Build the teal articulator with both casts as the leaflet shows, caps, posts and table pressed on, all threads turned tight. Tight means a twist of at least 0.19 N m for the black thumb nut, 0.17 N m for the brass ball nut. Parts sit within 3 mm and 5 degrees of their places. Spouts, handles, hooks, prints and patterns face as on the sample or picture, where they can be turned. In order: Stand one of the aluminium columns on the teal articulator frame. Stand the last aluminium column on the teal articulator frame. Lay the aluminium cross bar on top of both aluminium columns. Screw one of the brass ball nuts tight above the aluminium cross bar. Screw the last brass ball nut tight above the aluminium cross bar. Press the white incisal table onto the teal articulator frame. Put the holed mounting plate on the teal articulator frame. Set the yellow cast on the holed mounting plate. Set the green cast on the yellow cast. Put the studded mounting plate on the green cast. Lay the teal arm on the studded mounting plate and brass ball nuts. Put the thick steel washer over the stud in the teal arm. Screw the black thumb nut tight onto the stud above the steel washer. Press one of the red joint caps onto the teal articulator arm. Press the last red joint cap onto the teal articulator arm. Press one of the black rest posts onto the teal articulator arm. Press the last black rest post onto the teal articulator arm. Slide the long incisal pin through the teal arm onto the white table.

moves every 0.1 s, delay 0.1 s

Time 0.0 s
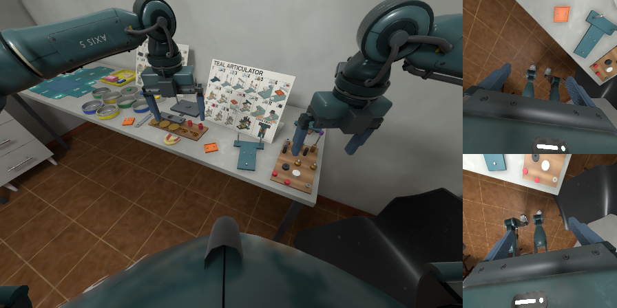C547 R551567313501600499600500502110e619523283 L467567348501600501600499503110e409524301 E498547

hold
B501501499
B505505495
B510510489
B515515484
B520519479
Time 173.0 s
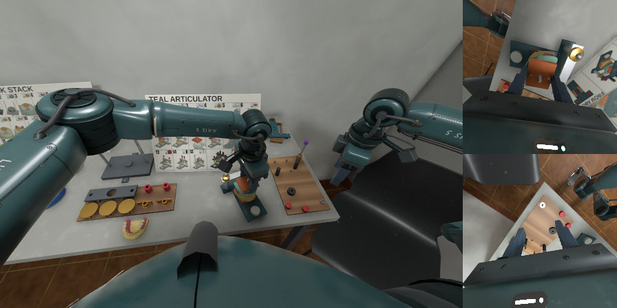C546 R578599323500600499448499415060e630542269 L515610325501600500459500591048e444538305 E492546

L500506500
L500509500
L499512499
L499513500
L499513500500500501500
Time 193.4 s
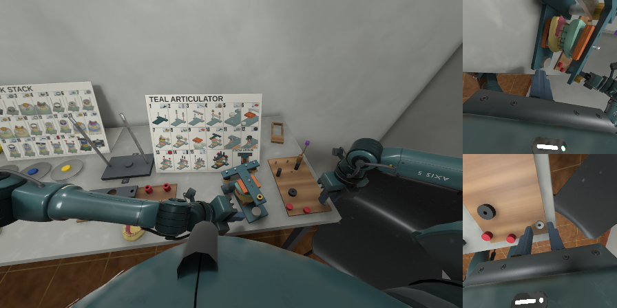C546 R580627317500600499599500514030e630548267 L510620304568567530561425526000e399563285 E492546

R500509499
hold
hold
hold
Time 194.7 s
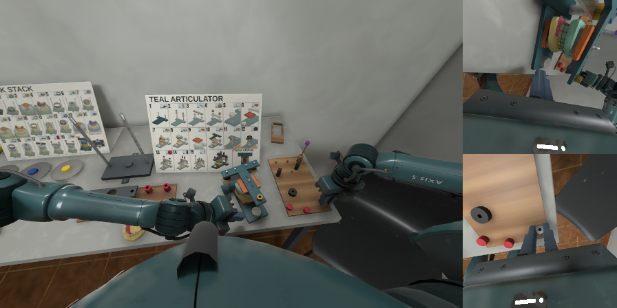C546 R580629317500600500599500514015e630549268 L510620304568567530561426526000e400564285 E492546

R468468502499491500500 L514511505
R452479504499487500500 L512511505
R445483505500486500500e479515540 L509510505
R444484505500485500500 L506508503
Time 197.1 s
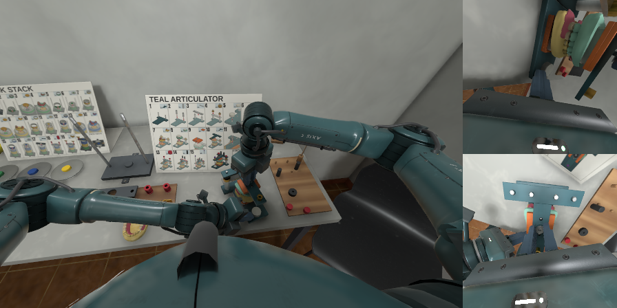C546 R515606323500600500574500567015e589559310 L517627307568566530561425526000e407571286 E492546

R500501501
hold
hold
R500501500500500500510
hold
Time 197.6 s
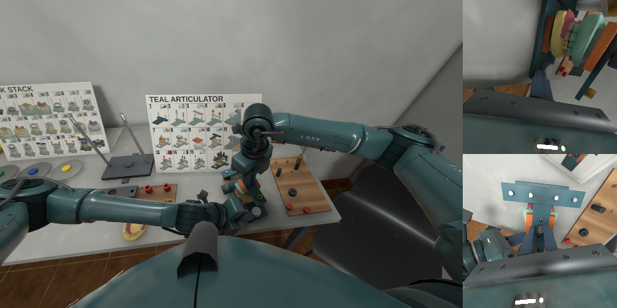C546 R516607323500600500574500567015e589560310 L517627307568566530561425526000e407571287 E492546

hold
hold
R500497500
R502484500
R506474501500500500515
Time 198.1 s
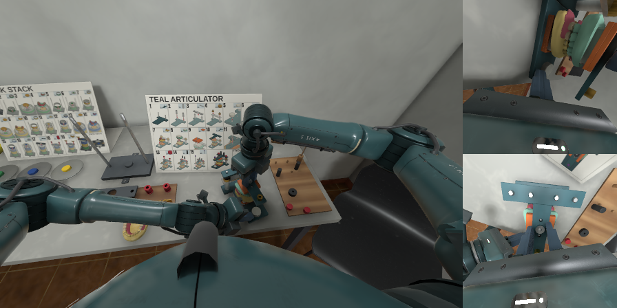C546 R516607323500600500574500567025e589560310 L517627307568566530561425526000e407571286 E492546

R521487502500502500500
R537508503500503500500
R547522505500504500500
R550525505500504500500
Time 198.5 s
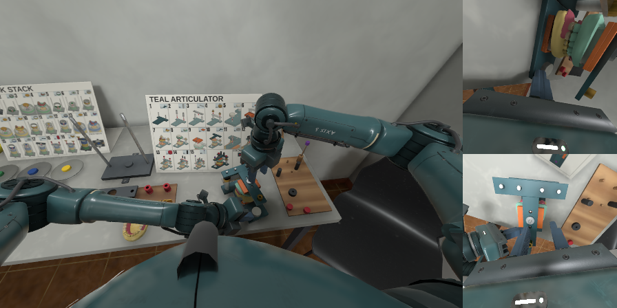C546 R524603324500600500576500565040e596557307 L517627307569566530561425526000e407571286 E492546

R551527505500505499500
R550526505500505499500
R547526505500504500500
R540525504500503500500
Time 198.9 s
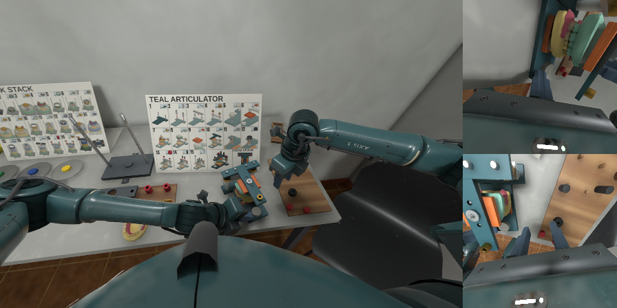C546 R545613326500600500580500560040e612557294 L517627307568566530561425526000e407571286 E492546

R524525502500502500500
R509522501
R501514500
hold
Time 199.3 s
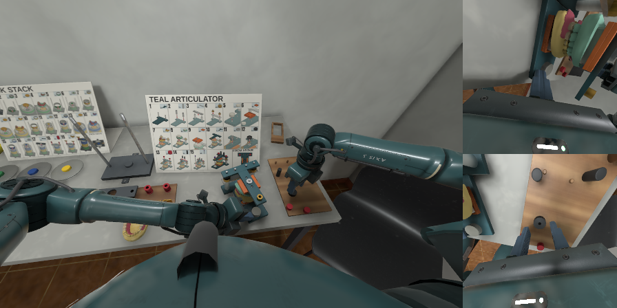C546 R556624327500600500582500558040e618557287 L517627307568566530561425526000e407571286 E492546

hold
hold
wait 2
R499500501
hold
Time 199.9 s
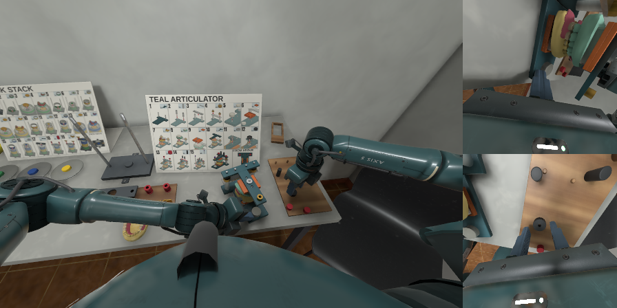C546 R556625327500600500582500558040e618558287 L517627307568566530561425526000e407571286 E492546

hold
hold
R500506499
R500513499
R500514499
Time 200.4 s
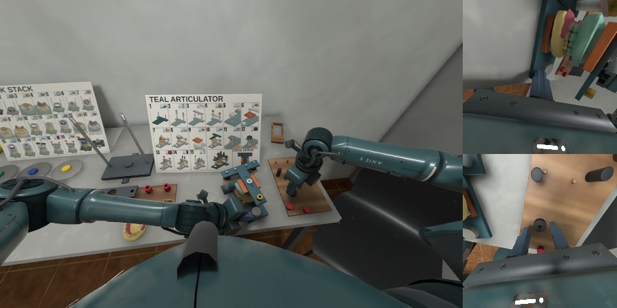C546 R556626327500600500582500557040e617558287 L517627307568566530561425526000e407571286 E492546

R500511500
hold
hold
hold
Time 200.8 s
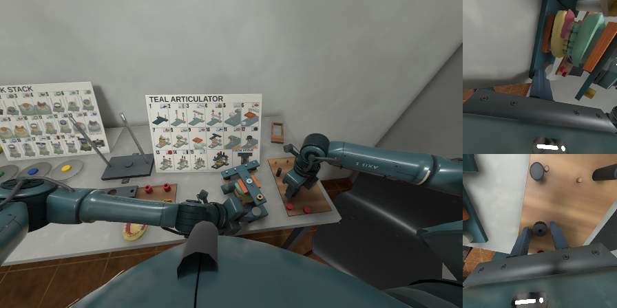C546 R555630327500600500582500558040e617560287 L517627307568566530561425526000e407571286 E492546

R501500500500500500460
hold
hold
hold
hold
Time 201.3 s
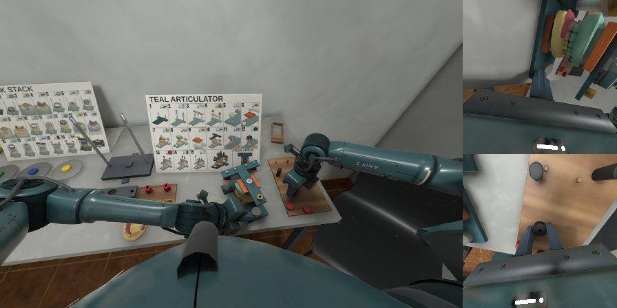C546 R556630327500600500582500558026e617560287 L517627307568566530561425526000e407571286 E492546

hold
R499489501
R498470500
R489459499500496500500
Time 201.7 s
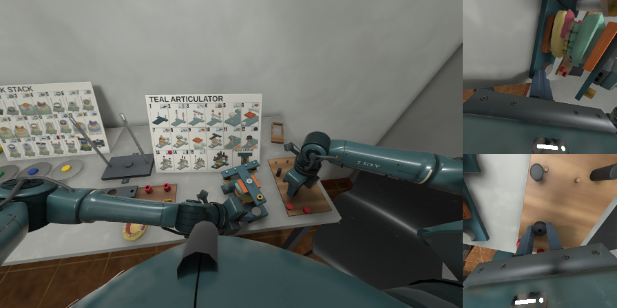C546 R555627327500600500582500558026e617559287 L517627307568566530561425526000e407571286 E492546

R474463497500490500500
R461471497499485500500
R455476496499483499500
R453477495500482500500
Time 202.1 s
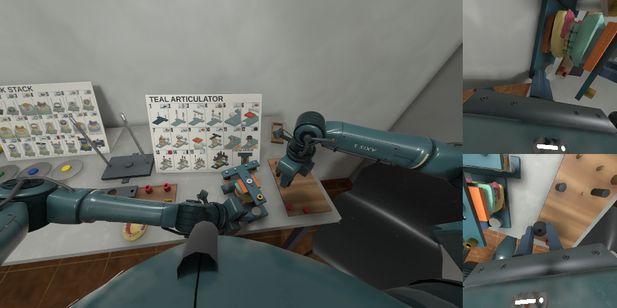C546 R544612326500600499572500569026e613557293 L517627307568566530561425526000e407571286 E492546

R453477495500482500500
R453477495500482500500
R454478496500482500500
R463486497500485500500
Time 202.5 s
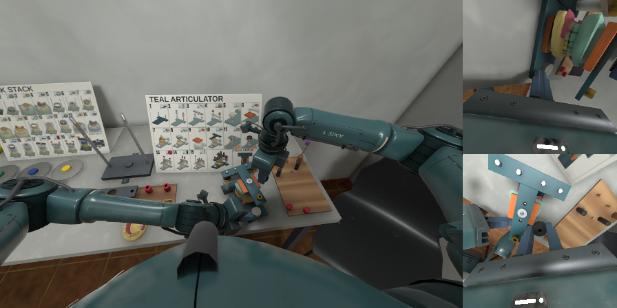C546 R524603324501600500551500586026e598557305 L517627307568566530561425526000e407571286 E492546

R478500498500491501500
R491509499
hold
R499502500500500500500
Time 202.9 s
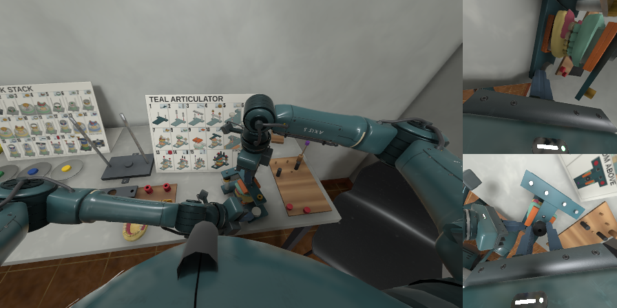C546 R516602323500600500541500591026e589557311 L517627307568566530561425526000e407571286 E492546

R500500500
hold
R501501501
R500503500
R500505500
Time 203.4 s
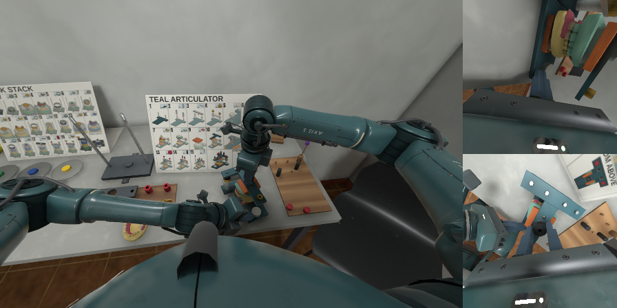C546 R516602323500600500541500591026e589557311 L517627307568566530561425526000e407571286 E492546

R500505500
R500504500
R500503500
R500503501
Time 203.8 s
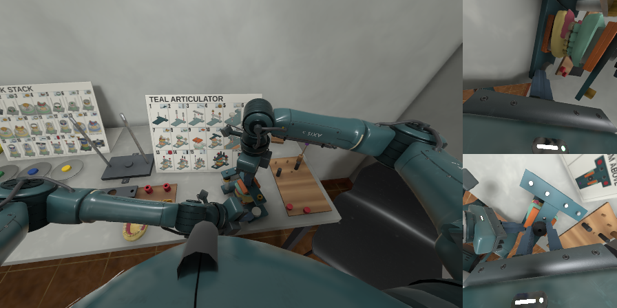C546 R516604323500600500541500591026e589558310 L517627307568566530561425526000e407571286 E492546

hold
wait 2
R500503500500523500500
R500503500500547500500
R500503500500558500500
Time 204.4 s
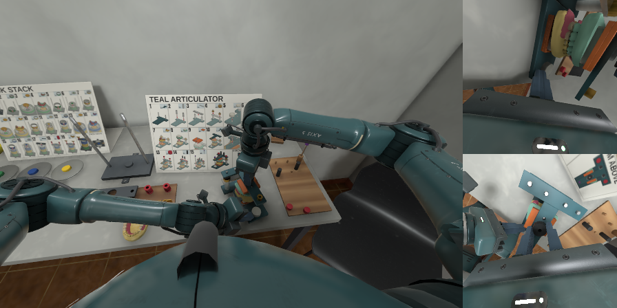C546 R515604323500600500551500586026e589558310 L517627307568566530561425526000e407571287 E492546

R500503500499558500500
R500503500499558500500
R500503500500559500500
R500503500500559500500
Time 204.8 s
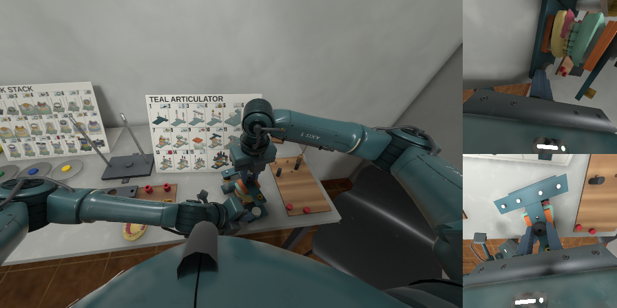C546 R515604323500600500598500521026e588561310 L517627307568566530561425526000e407571287 E492546

R501503500500558500500e501498500
R501503500499559500500
R501503500499560500500
R500503500500560500500e500503499
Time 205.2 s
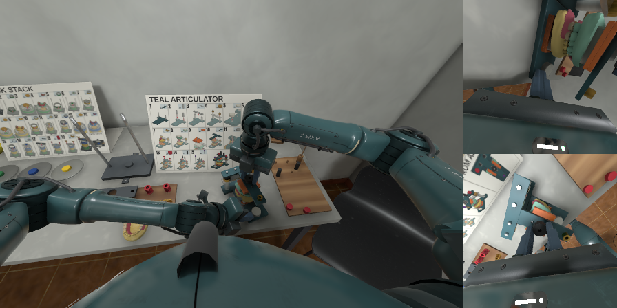C546 R516605323500600500581500442026e588562309 L517627307568566530561425526000e407571287 E492546

R500503500500558500500e502495501
R500503500500558500500
R501503500500558500500
R501503500500559500500e500506498
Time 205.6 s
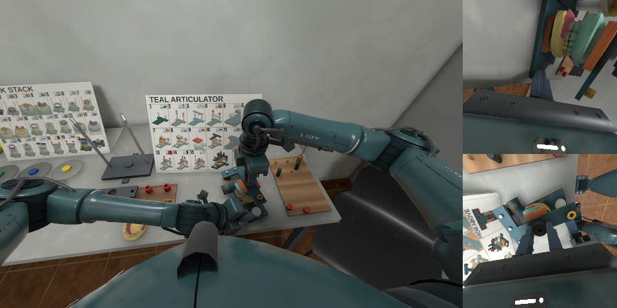C546 R515605323501600500511500401026e588562310 L517627307568566530561425526000e407571287 E492546

R501503500500559500500e503498500
R500502500500559500500
R500502500500559500500
R500502500500559500500e501502499
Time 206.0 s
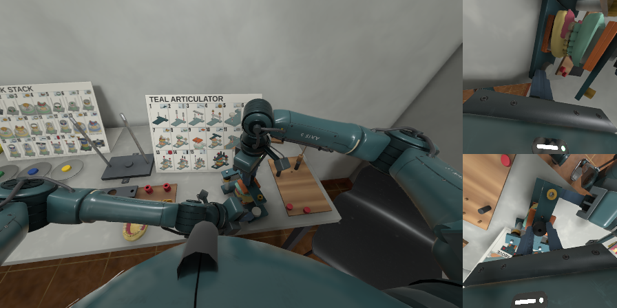C546 R516604323500600500433500425026e588562309 L517627307568566530561425526000e407571287 E492546

R500502500500559500500e502496501
R500502500500559500500
R500502500500559500500
R500502500500559500500e501498500
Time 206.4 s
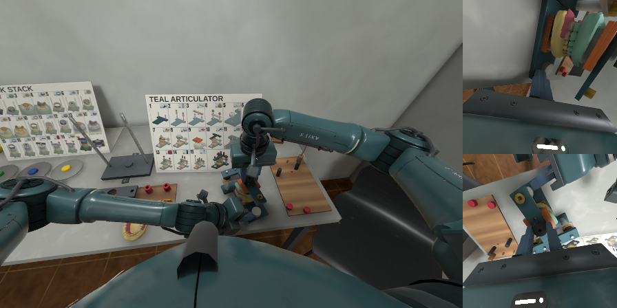C546 R516604323501600500400501500026e588562310 L517627307568566530561425526000e407571287 E492546

R500502500500559500500
R500502500500559500500
R500502500500558500500e499507498
R500502500500558500500
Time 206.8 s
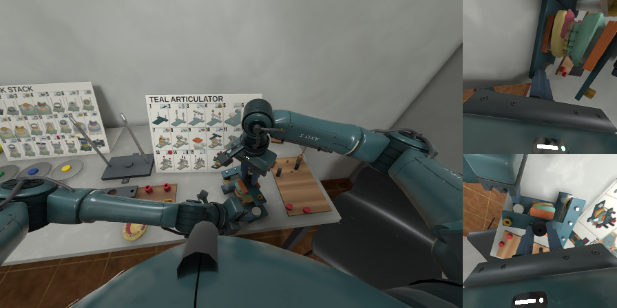C546 R516605323500600499433501574026e588563309 L517627307568566530561425526000e407571287 E492546

R500502500500554500500
R500502500500536500500
hold
R500502500500503500500
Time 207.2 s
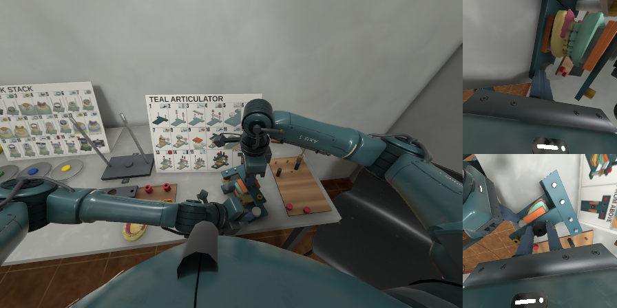C546 R516604323500600500498500600026e587565308 L517627307568566530561425526000e407571287 E492546

hold
hold
R500502500500499500510
hold
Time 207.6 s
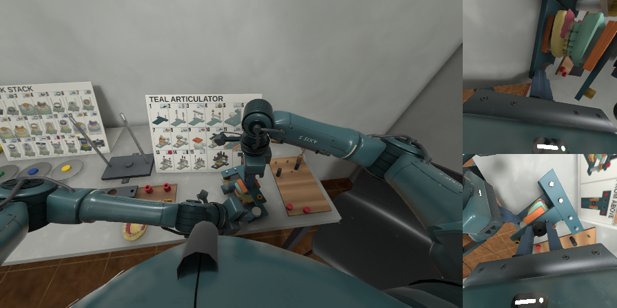C546 R516604323500600500501500600026e587566308 L517627307568566530561425526000e407571287 E492546

hold
R500500500500500500500
R500500500500496500500
R500500500500477500500
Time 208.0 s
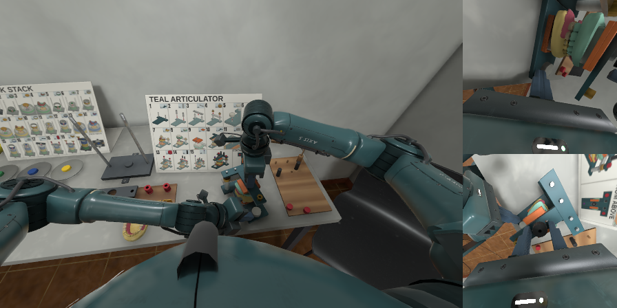C546 R516605323500600500500500600036e587566308 L517627307568566530561425526000e407571286 E492546

R500500500500456500500
R500500501500445500500
R501500500500442500500
R501500500500441500500
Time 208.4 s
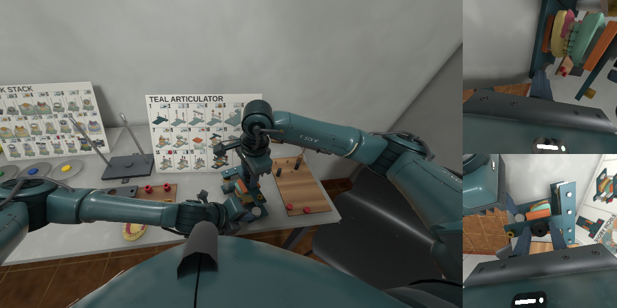C546 R515605323501600499450501587036e587564309 L517627307568566530561425526000e407571287 E492546

R500500500500441500500
R500500501500442500500
R500500500500443500500
R500500500500443500500
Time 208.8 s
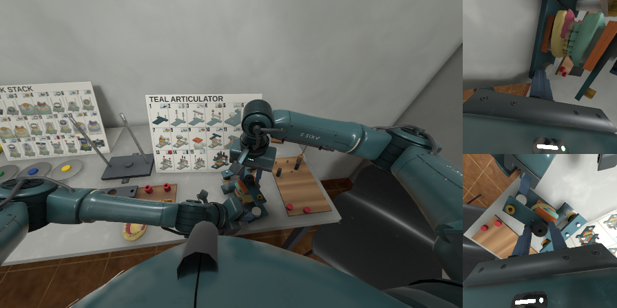C546 R516605323501600499402501520036e588560310 L517627307568566530561425526000e407571287 E492546

R500500500500442501500
R500500500500442501500
R500500500500441500500
R500500500500441500500
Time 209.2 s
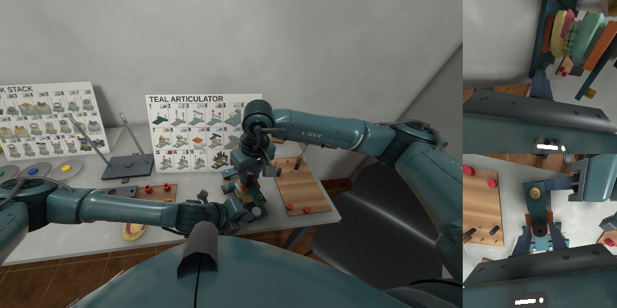C546 R516605323500600499419500442036e589557310 L517627307568566530561425526000e407571287 E492546

R500500500500442500500
R500500501500442500500
R500500501500442500500
R500501500500442500500
